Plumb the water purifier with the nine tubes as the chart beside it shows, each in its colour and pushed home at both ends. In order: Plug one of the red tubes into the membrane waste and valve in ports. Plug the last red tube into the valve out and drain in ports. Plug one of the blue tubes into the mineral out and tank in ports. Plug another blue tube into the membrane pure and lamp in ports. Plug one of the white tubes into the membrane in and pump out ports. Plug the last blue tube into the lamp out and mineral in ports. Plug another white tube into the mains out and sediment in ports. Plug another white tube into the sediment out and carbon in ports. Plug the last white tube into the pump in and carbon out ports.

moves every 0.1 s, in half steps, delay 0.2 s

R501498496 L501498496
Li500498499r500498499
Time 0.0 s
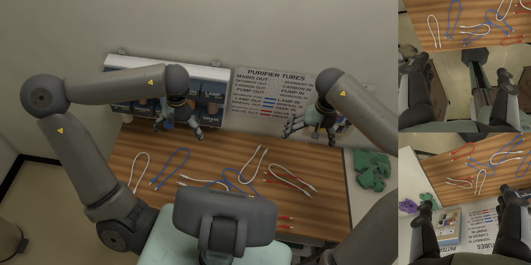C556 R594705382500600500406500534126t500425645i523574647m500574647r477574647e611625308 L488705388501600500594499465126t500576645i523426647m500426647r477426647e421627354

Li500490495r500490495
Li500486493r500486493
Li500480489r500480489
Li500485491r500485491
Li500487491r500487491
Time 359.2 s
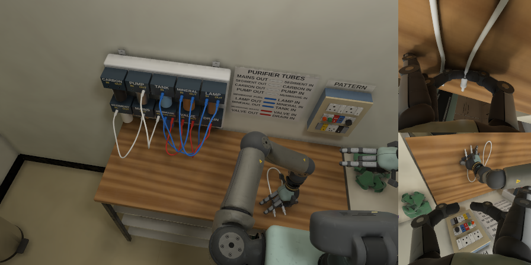C556 R648734369466592521409462517018t500482629i523600632m500517630r477602629e718680296 L601834372492597476599511509000t500511628i523408638m500493629r477416643e551714377

R497512495490510508500t500494500m500505500 L500442500500496498500
R496518491485514511500 L502414502500486500500t500484489m500526480r500497498
R496522491483516513500 L505396505498476502500t500487492i500503502m500522485r500499499
R496524491481516512500 L509390506498468502500t500490495m500517490
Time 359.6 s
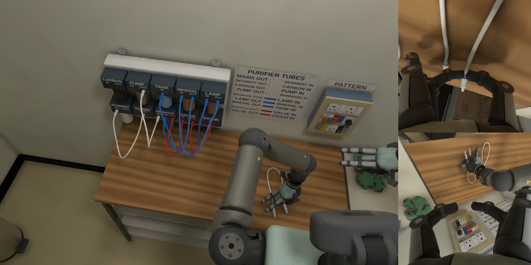C556 R648736368463591518411460523024t500478629i523600632m500520630r477602629e718681296 L601825372493597476599511512000t500511628i523411640m500493629r477415643e549710378

R496526491481518514500 L511392506497464504500t500488493i500501501m500520487r500497498
R496524491481518514500 L511392508497462504500t500486490i500499499m500523483
R498524491483518515500 L511392508497462504500t500483489m500525480r500494496
R496524491483518515500 L511390508497462504500t500482487m500528477
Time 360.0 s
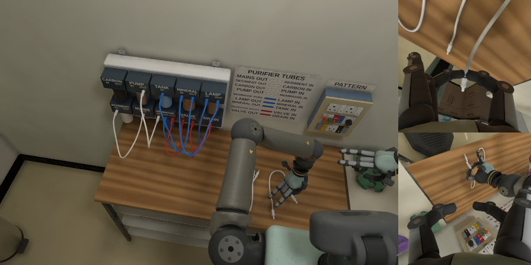C556 R647741366455589510420455540028t500476628i523600632m500522630r477602629e720686296 L604802374498596473593512536001t500511629i523414642m500493630r477418644e541698379

R496524491481518514500 L511392508497464504500t500480485m500530474e486448489
R496524491481516514500 L511396508497464504500t500481486m500529476r500495497
R496524491483516513500 L511402508497462504500t500483488i500495497m500526479r500494496
R496524491483518513500 L511412506497462504500t500485490i500494496m500523483r500493496e495454483
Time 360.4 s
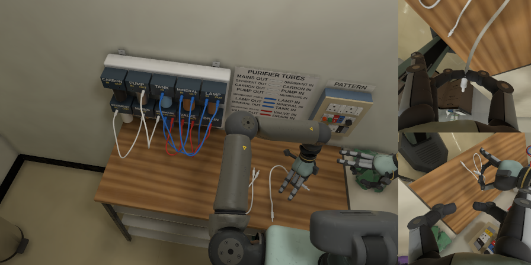C556 R647747365447584504432454557028t500476629i523600632m500522630r477602629e721691295 L607778376503596471578515560000t500511628i523416643m500493630r477417644e535687377

R498524491481518514500 L511420506499464504500t500487492i500493495m500520486r500494496e498450479
R496524489481516514500 L511426506499464504500t500489494i500494496m500517489r500494496e500458482
R496524489483516515500 L511432506497462504500t500492495i500493495m500514492r500495496e500460482
R496524491483518515500 L511434508498462502500t500494496i500493495m500510494r500496497e500464482
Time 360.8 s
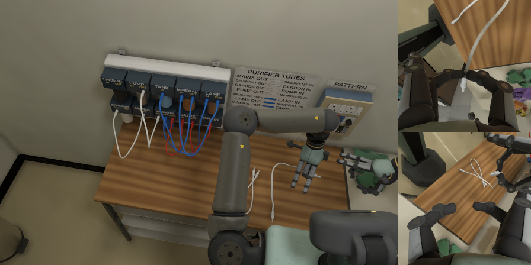C556 R646753363438579500445457572028t500476629i523600632m500522630r477602629e723696294 L610759378509596472557518580000t500511629i523413641m500493631r477411640e533676374

R496524491481518514500 L511438508498462502500t500496498i500494496m500506497e501476486
R496524491481518512500 L511444506497462504500i500494495m500507496r500499499e503474484
R498524491481518512500 L511446506499464504500i500495496r500499499e506472483
R498526489481518514500 L511446504499464504500e505478485
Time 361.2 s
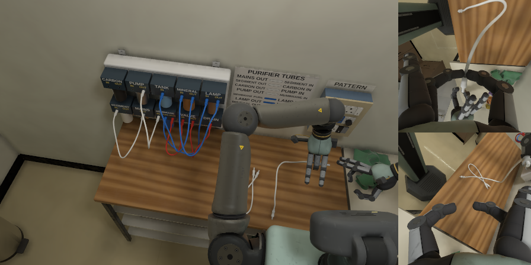C556 R646758361430571498460463584028t500476629i523600632m500522630r477602629e724701291 L613745380515595473531521593001t500512630i523407637m500492632r477406637e531669370

R496526489483518515500 L511450504497462504500t500495497i500502501m500508495r500501500e505478485
R496524491483516515500 L511452506498462502500t500494496m500509494r500502501e506474483
R496524491483516515500 L509454506500464502500i500503502m500510494e507478485
R496524491481518512500 L509454508499462504500t500493496i500503502r500502502e512482484
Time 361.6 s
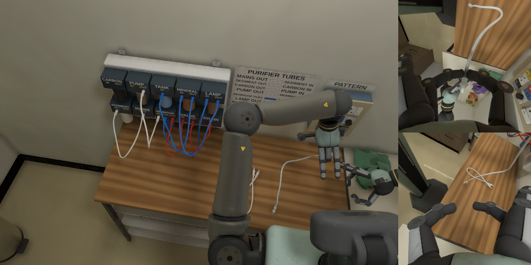C556 R645764360422563498475472593028t500476629i523600632m500522630r477602629e726705287 L616733381520595477503523597001t500512630i523406636m500493632r477407637e532663366

R496524489481518512500 L511454506497462504500i500504503r500503502e512476480
R496526489483518515500 L513454505498464502500t500495497i500502501m500507496r500502501e514478481
R496524489483518515500 L511456504500464502500i500499500r500499499e515478479
R496524489481518514500 L509456506499462504500i500498498e517476475
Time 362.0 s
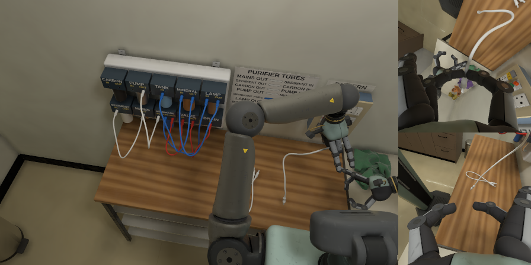C556 R645769358416554500490485598028t500476629i523600632m500522630r477602629e726709284 L619723384524595482475524594001t500512630i523409638m500493632r477410638e532658362

R496524489481518514500 L509454506499462504500e521478478
R496526491483518513500 L511456506499462504500i500496497m500509495e525482479
R496526491483518513500 L511456506497462504500t500494496i500495496r500500501e526478473
R496524489481518514500 L511454506498462502500m500510494r500502501e527476467
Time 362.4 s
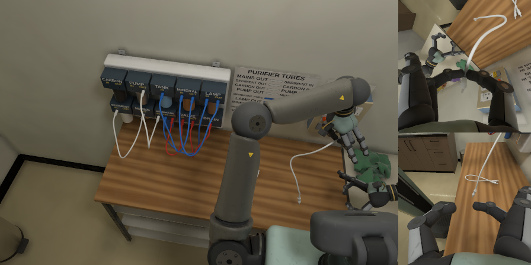C556 R644775356411545505505499600028t500476629i523600632m500522630r477602629e727713280 L622714385525596488449524582001t500512630i523410639m500492632r477408637e535653357

R496524489481518514500 L511454504500462502500t500493496i500498499m500511493r500503502e530476463
R496524489483518515500 L511456504499462504500i500503502m500510494r500501500e536480467
R496522489483516513500 L511458506499464504500t500496498i500502501m500507496r500501500e539484469
R496518491486512509500 L507466504500472502500i500499499r500499499e532488472
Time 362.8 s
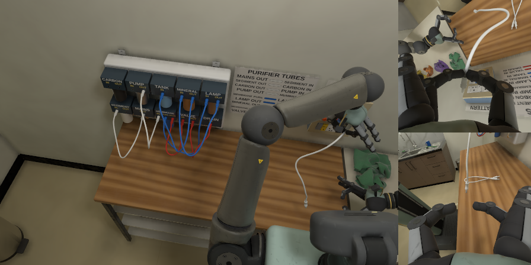C556 R644781355407536511517514597028t500476629i523600632m500522630r477602629e727715277 L625704387526596494426524563001t500511630i523404635m500492632r477410639e540647350

R495512495491510506500 L504476503500482500500i500494496r500498499e523492478
R495506497495506505500 L500488502500490500500t500495497m500508495e517498489
Lt500494496i500496497m500509494e513500497
R498500498 Lm500510494r500501501
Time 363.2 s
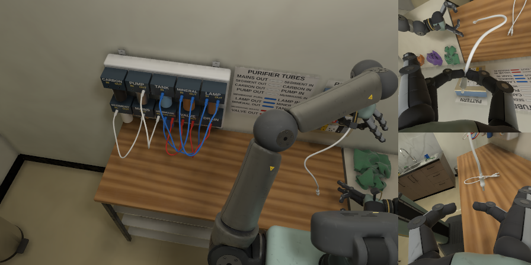C556 R643784353406531516524525594028t500476629i523600632m500522630r477602629e727717275 L628697389525597498416523548002t500512630i523406637m500492632r477409638e546644344

Lt500493496i500501500m500511493r500503502
R498498498 L496498497
Lt500492495i500502501m500512492r500503502
Li500506504m500513492r500503502
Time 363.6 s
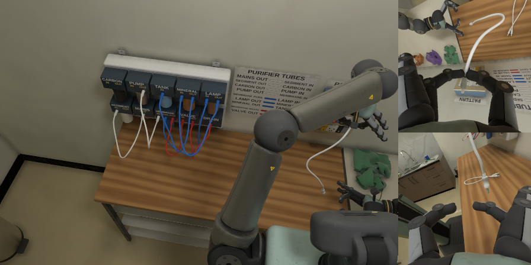C556 R643785353406530516524525594028t500476629i523600632m500522630r477602629e727717275 L628697389525597498415523548001t500511630i523405636m500492632r477410639e546644344

hold
L495498497498500500500t500495497i500506504m500509495
Lt500496498i500501501m500507496r500499499
Li500498499r500496497
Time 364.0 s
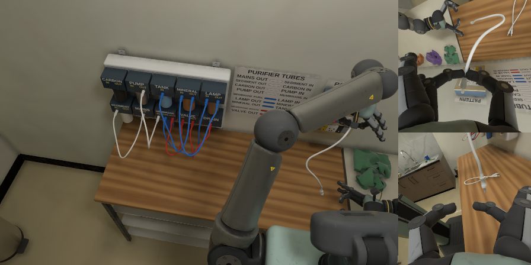C556 R643785353406530516524525594028t500476629i523600632m500522630r477602629e727717275 L628697389525597498415523548001t500511629i523410639m500493632r477413641e546644344

L496500497
Lt500494497m500509495
hold
Lt500493496m500511494r500501501
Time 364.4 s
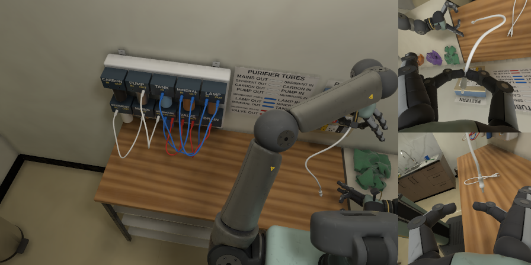C556 R643785353406530516524525594028t500476629i523600632m500522630r477602629e727717275 L628697389526597497415524548001t500512630i523410639m500492632r477410638e546644344

Lm500511493r500503502
Lt500493495i500501500m500512492
Lt500492495i500502501m500513492r500504502
Li500503502m500514491
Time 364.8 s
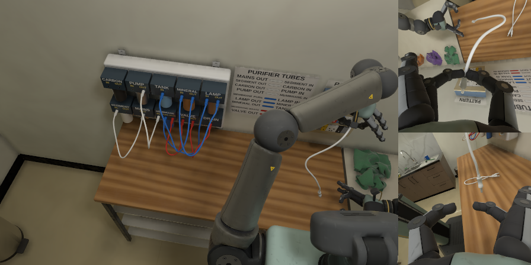C556 R643785353406530516524525594028t500476629i523600632m500522630r477602629e727717275 L628697389526597497415524548001t500511630i523409639m500492632r477411639e546644344

Lt500491495i500505503r500504502
hold
Lt500495497i500502501m500509495r500501501
Lt500496497i500497498m500507496r500497498
